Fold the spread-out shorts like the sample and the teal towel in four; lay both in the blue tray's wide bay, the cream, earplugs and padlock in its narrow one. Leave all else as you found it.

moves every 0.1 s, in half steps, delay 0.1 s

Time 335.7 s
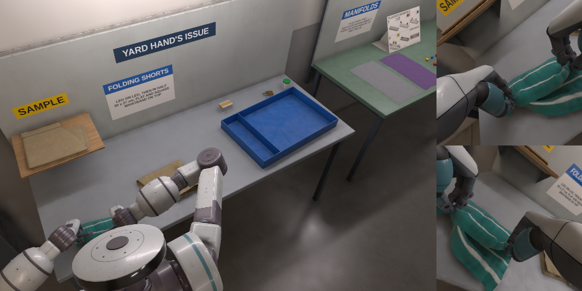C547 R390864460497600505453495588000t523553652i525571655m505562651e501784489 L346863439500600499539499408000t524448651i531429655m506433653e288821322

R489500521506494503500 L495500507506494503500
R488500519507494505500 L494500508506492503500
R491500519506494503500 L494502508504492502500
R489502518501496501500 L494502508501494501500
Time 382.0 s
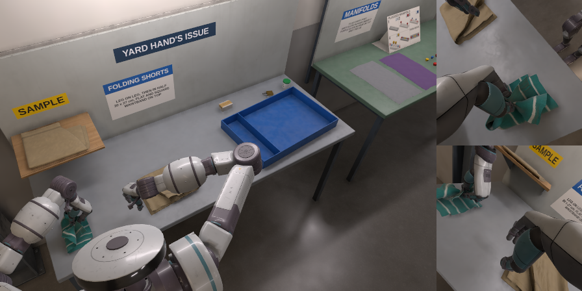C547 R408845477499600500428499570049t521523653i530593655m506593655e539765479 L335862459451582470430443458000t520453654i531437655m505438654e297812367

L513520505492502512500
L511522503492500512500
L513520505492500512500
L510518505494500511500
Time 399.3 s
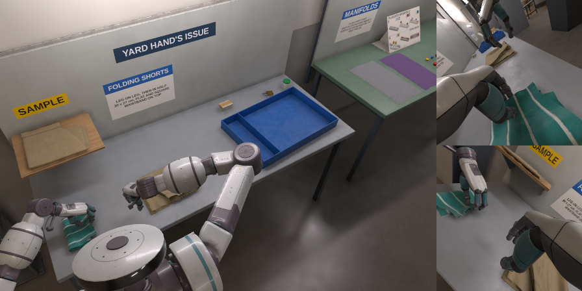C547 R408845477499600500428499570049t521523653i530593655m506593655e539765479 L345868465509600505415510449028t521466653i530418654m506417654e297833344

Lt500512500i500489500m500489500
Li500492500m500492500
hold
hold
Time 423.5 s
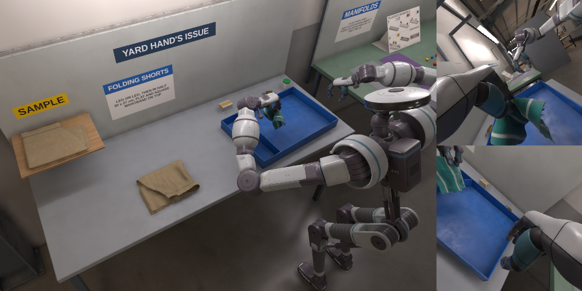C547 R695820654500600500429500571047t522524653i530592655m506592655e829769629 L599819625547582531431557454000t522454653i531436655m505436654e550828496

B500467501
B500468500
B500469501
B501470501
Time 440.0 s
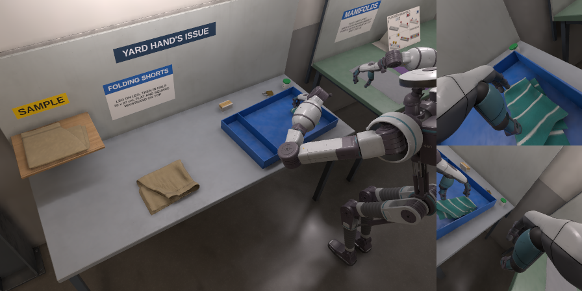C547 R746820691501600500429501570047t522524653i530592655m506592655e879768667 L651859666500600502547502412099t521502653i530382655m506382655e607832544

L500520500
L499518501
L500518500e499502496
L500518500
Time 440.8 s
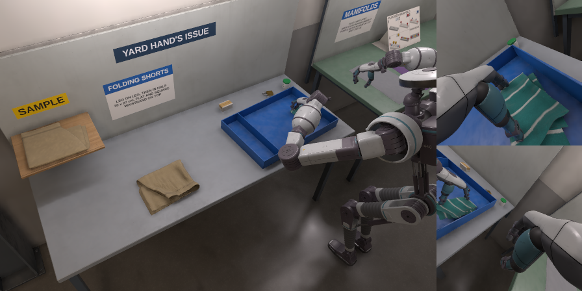C547 R746820691501600500429500570047t522524653i530592655m506592655e879769667 L651867666499600501547502412118t521512652i530374655m506373655e608835543

L500500500
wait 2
L500502500
L500504500
L500506500
L500508500
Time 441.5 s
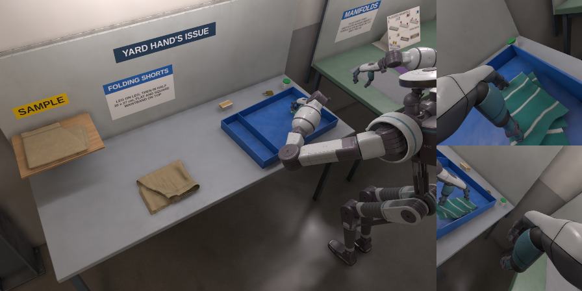C547 R746820691501600500429500570047t522524653i530592655m506592655e879769667 L651868666499600502547502412118t521512652i530374655m506373655e608835543

L500508500
L500508500
L501506501
L504506504501498501500
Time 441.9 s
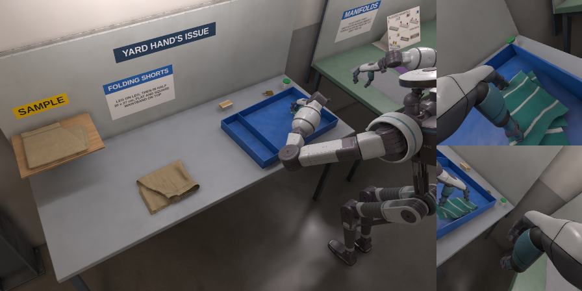C547 R746820691501600500429500570047t522524653i530592655m506592655e879769667 L651869666499600501547502412118t521512652i530374655m506373655e608836542

L507506507501496501500t501500500
L510506507500494500500
L510506507500494500500
L511506509500494500500t502498501
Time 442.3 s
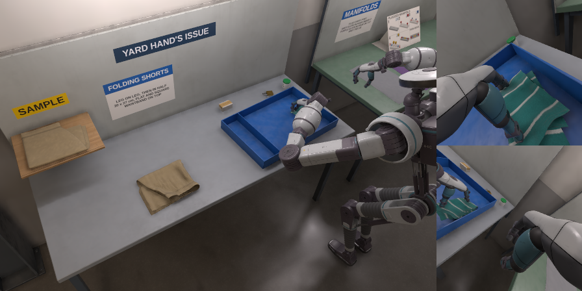C547 R746820691501600500429500570047t522524653i530592655m506592655e879769667 L652870667499600502549502413119t520513652i530374655m506372655e609837544

L512506510501494501500
L512504510501494501500
L512506510503494500500i500499500
L509506510501494499500t502494502i500502501m500502500
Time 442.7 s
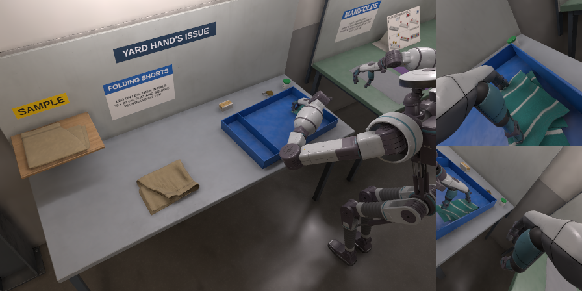C547 R746820691501600500429500570047t522524653i530592655m506592655e879769667 L654870668499600502553502415119t520513652i530374655m506372655e611838547

L510506507500494500500t502491502i500505501m500503500
L510506507t502492502i500504501
L508506506501496501500m500503500
Lt501497501
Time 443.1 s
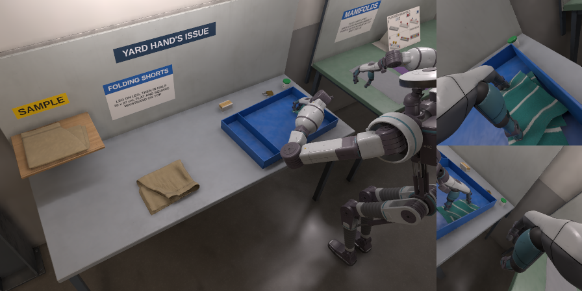C547 R746820691501600500429500570047t522524653i530592655m506592655e879769667 L656870670499600501556502417111t520509653i530380656m506374655e613839550

hold
Lt502499500
Li500496498
L500506500t502500500
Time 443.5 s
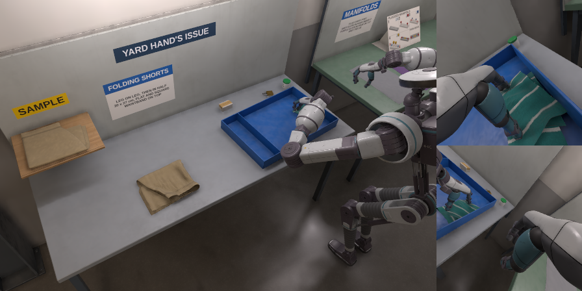C547 R746820691500600500429500570047t522524653i530592655m506592655e879769667 L657870670499600501557502418109t519508653i530381657m506376654e613840551

L500498500
L500490500
L499482501
L500476500
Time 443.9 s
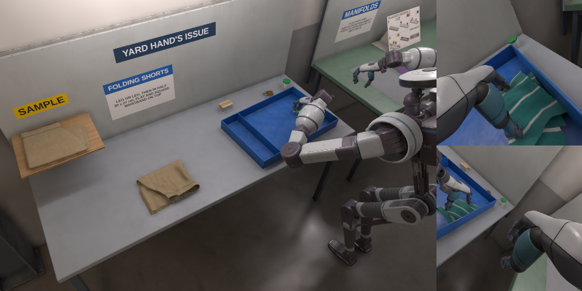C547 R746820691501600500429501570047t522524653i530592655m506592655e879769667 L657869670499600502557502418109t520508653i530382657m506376654e613840551

L500470500i500495498
L501468499i500492497
L500464500t500501500i500493498
R497500500t500499500i500501500 L499462499t500499500i500492498m500501500e490480509
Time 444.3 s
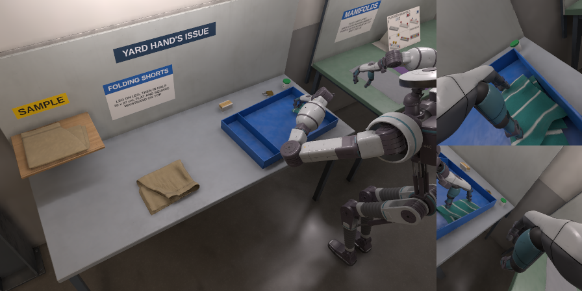C547 R746820691500600500429500570047t522524653i530592655m506592655e879769667 L657863670499600502557503418109t521508653i530382657m506376654e613838553

R486502499 L494456497500502500500i500497498
R472502499500502500500m500501500 L492450491t500494501i500497499m500502500
R459502500t500499500i500501500 L488448487499502499500t500499500i500497499
R452502498500504500500 L482446484499502499500t500496500i500500499m500504500
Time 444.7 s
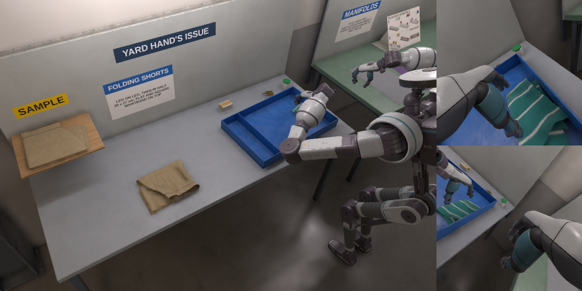C547 R743820691500600500429500570049t521523653i530592655m506592655e877768669 L656855670499600502556503417109t521506653i530377655m506377654e611834554

R446502498500504500500t500498500i500502500m500502500 L480446481499504499500i500504500m500505500
R443502498500504500500t500499500i500501500m500501500 L482446481499504499500t500497500i500506500m500505500
R441504498501504501500t500497500i500502500m500503500e437472541 L485450484t500496500i500505500m500505500e483468494
R438504497501504501500t500499500i500501500m500501500 L486454485497502500500t500496500i500505500m500505500
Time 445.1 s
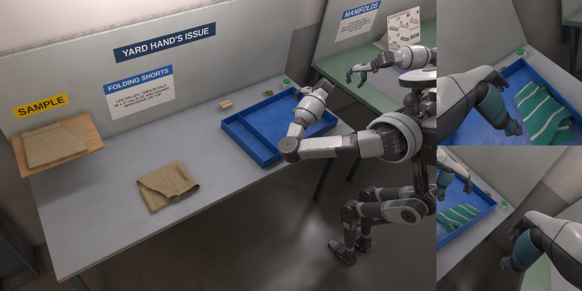C547 R733820691501600500431501572052t521522653i530594655m506594655e866763677 L653844666500600502554502416101t521502653i530379655m506382654e608829552

R434504499501504501500t500497500i500503500m500503500 L488458487i500504500m500505500
R432504497500504500500t500499500i500501500m500501500 L491462490t500497500i500504500m500505500
R431504499500506500500t500497500i500503500m500503500 L491464490500502500500t500497500i500504500m500505500
R431502499t500499500i500501500m500501500e424476532 L491466490t500497500i500504500m500505500
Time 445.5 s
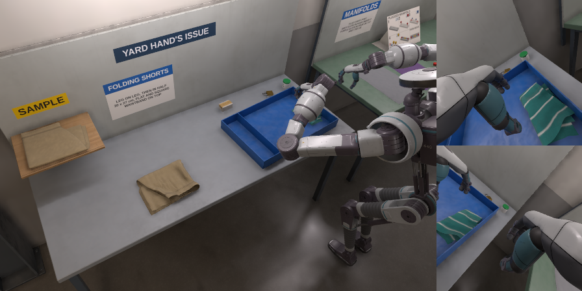C547 R720821690500600500433500574056t521520653i530596655m506597655e852759685 L650835663499600501554501416091t521498654i529385655m506388654e605824552

R434504499501504501500t500497500i500503500m500503500 L492468491t500497500i500504500
R435502497501504501500t500499500i500501500m500501500 L495470491t500497500i500504500m500504500
R438502497501506501500t500496500i500503500m500503500 L495474491500502500500t500497500i500504500
R441502498t500499500i500501500m500501500 L493478493t500497500i500505500m500503500
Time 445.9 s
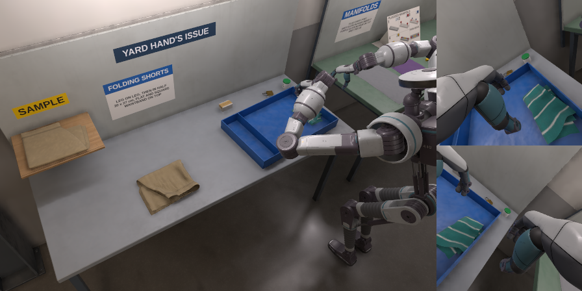C547 R707822690500600500435500576060t521518653i530598655m506599655e837755691 L649829661499600501553501415083t521495654i529390655m506393654e604821552

R446504498500504500500t500497500i500503500m500503500 L495482494t500497500i500505500
R450502499t500499500i500501500m500501500 L496482496t500497500i501505500m500503500
R456502500501504501500t500497500i500503500m500502500e453492511 L496484496t500496500
R465502500e460492507 L497486497500502500500i500502500
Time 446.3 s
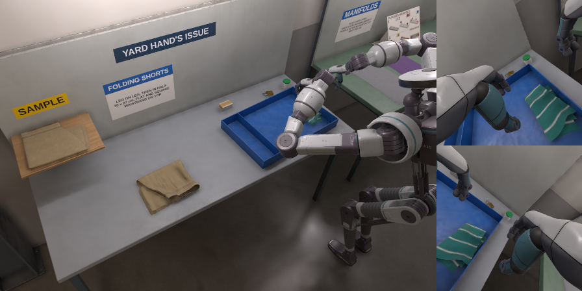C547 R695822690501600500438501578065t521516653i530601655m506601655e824753695 L648825660499600501552501415075t521491654i529396655m506396654e603820551

R477500499e476490503 Lt500496500
L500500497t500495500i500505500m500502500
R500498500 Lt501488499i500509499m500504499
Lt500499500i500499500m500499500
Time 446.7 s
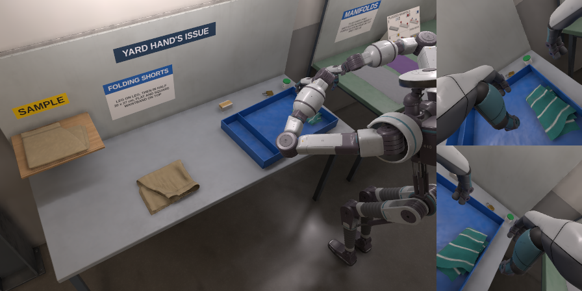C547 R690822690500600501439500579068t521514653i530602655m506602655e818752696 L647823660499600501551501414068t521487654i530398655m506398654e602818551

Li500496500m500498500
hold
L500502500i500499500m499500500
L504506499500506500500
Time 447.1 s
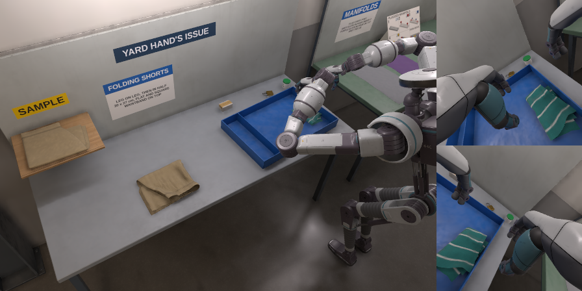C547 R691822690500600501439499579068t521514653i530602655m506602655e818752696 L647823659499600501551501414066t521485654i530398655m506398654e602818551

L509510498501514499500m500501500
L510512496503520500500
L510514496503522500500
L510516496501522499500t500499500e494502476
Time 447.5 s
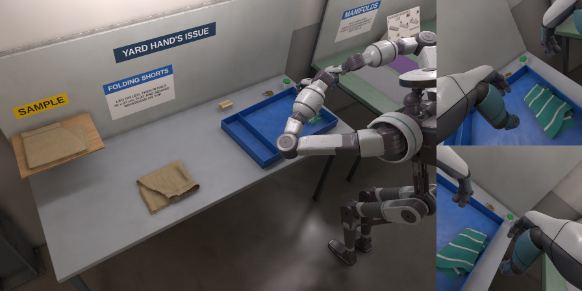C547 R691822690500600501439499579068t521514653i530602655m506602655e818752696 L649825659500600501544501410067t521486654i530398655m506398654e602819548

L511518498501524499500i500501500m500501500
L511518498503526500500t500497500i500502500
L513520496503528500500t500499500
L512520495503528500500t500497500i500502500m500501500
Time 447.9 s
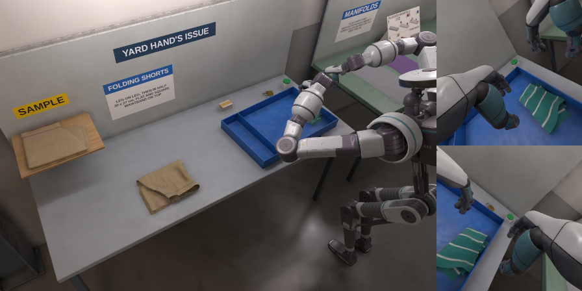C547 R691822690500600501438499579068t521514653i530602655m506602655e818752696 L651828659500600502529502404065t521485654i530399655m506399654e601820543

L514522495501530499500t500499500i500501500m500501500
L513524496501530499500t500497500i500502500
L513526496503532497500t500500499i500501500m500501500
L513528496504534499500m500501500
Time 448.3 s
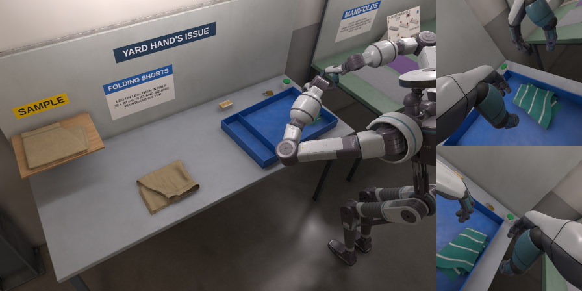C547 R691822689500600501438499579068t521514653i530602655m506602655e818752696 L654833658500600504509503400062t522483654i530401655m506400654e601822539

L511528498503534500500t499500500m500501500
L510528496503534500500t500500501m500501500
L510530496501536499500t500499500i500501500m500501500
L510530496501536499500t500497500i500502500e499502482
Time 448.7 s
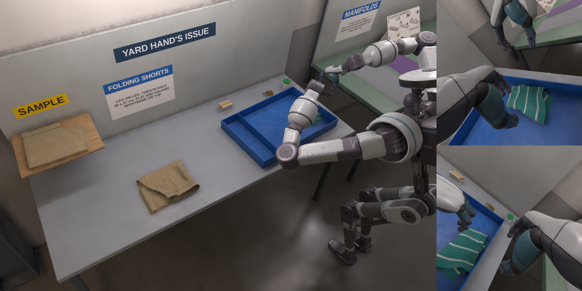C547 R691822689500600501439499579068t521514653i530602655m506602655e818752696 L656838657501600505485505401061t521482653i530402655m506401654e601824534

L510530499503536500500t500493499i500505500m500502500e500502489
L509532498504536499500t500499500i500501500m500501500e502504490
L509534498503538497500t500495500i500503500m500503500
L507532499501536499500t500502500i500499500m500502500
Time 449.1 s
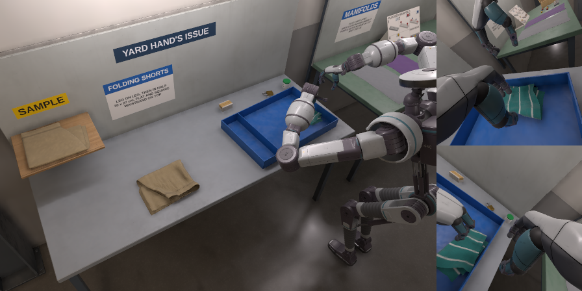C547 R691822689500600501439499579068t521514653i530602655m506602655e818752696 L659844657503600506460507409054t521478653i530405655m506402654e601825531

L508532500503534500500t500501500i500501500m500501500
L507534499503532500500i500499500m500501500
L506534500501530499500i500501500
L504534499500528497500
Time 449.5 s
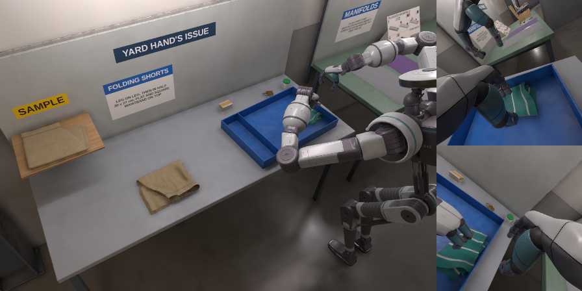C547 R691822690500600501439499579068t521514653i530602655m506602655e818752696 L660851656505600507439509421054t521479653i530405655m506404654e602827532

L504536499500526497500t500499500m500501500
L504536499501526499500t500497500i500502500
L503532500501526499500t500499500i500501500
L501528501501520499500t500498500i500502500m500501500
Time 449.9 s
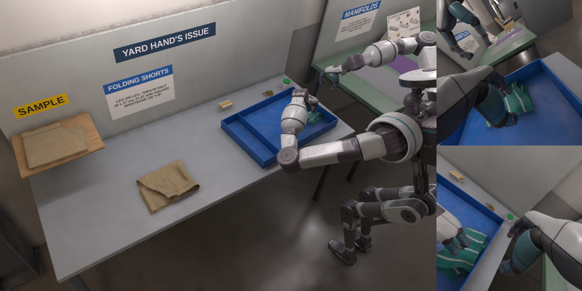C547 R690822690500600501439499579068t521514653i530602655m506602655e818752696 L661858656508599507425510434052t521478653i530406655m506405654e604831533

L500526500500514500500t500501500i500499500
L500524500500508500500i500499500
L500522500i500499500
L500520500
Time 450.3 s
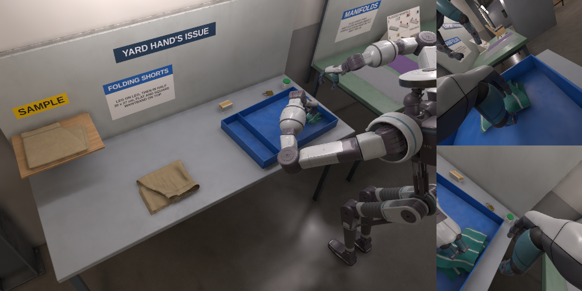C547 R691822690500600501439499579068t521514653i530602655m506602655e818752696 L661863656509599506418511443051t521478653i530406655m506406654e606833535

L500518500
L499516501
L500516500
L500514500
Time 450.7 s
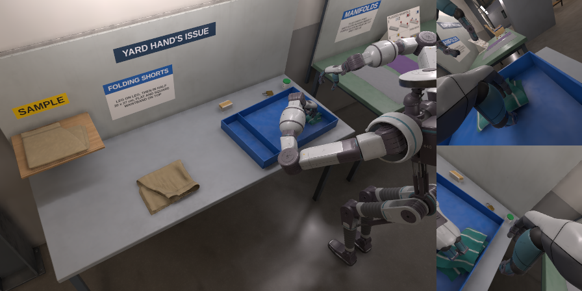C547 R691822689500600501438499579068t521514653i530602655m506602655e818752696 L661867656509599506418511443051t521478653i530406655m506406654e606834535

L500510500t500499500
L500506500
hold
hold
